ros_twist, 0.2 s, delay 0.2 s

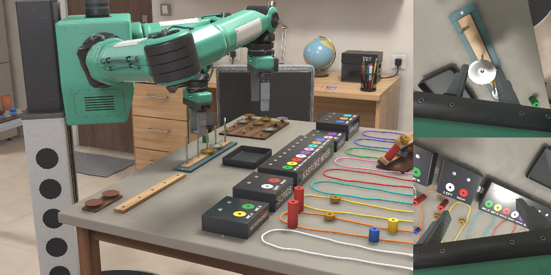R 461 -323 245, 0 0 -100, 0 100 0, 110. L 324 -56 105, 0 0 -100, -35 94 0, 45. Base. Camera 156 -1776 569, 11 96 -27, 99 -12 -2

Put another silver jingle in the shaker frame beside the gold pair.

right_twist: {linear: {x: 0.000, y: 0.000, z: 0.000}, angular: {x: 0.00, y: 0.00, z: 0.00}}
right_gripper: {position: 0.110}
left_twist: {linear: {x: -0.003, y: -0.002, z: -0.111}, angular: {x: 0.00, y: 0.00, z: 0.00}}
left_gripper: {position: 0.035}
cmd_vel: {linear: {x: 0.000, y: 0.000}, angular: {z: 0.00}}
